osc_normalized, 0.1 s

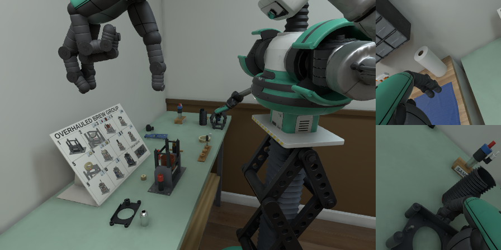R 71 -711 20, 5 -1 -100, 94 -34 5, 58, tips 15 12 124, 24 85 125, 7 85 125, -10 41 60, -21 40 55. L 459 416 504, 0 -1 -100, -98 18 0, 80, tips 15 1 124, 24 -94 126, 7 -95 126, -10 -40 66, -22 -39 59. Base. Camera 397 722 551, -8 -94 -35, -100 9 -2

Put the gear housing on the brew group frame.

[0.020, 0.016, 0.040, 0.000, 0.000, 0.000, 0.10, 0.000, 0.013, 0.000, 0.001, -0.007, 0.000, 0.000, -0.007, 0.001, 0.000, 0.004, -0.006, -0.002, 0.006, -0.011, 0.000, 0.000, 0.000, 0.000, 0.000, 0.000, -0.68, 0.000, 0.000, 0.000, 0.000, 0.000, 0.000, 0.000, 0.000, 0.000, 0.000, 0.000, 0.000, 0.000, 0.000, 0.000, 0.000, 0.000, 0.000]
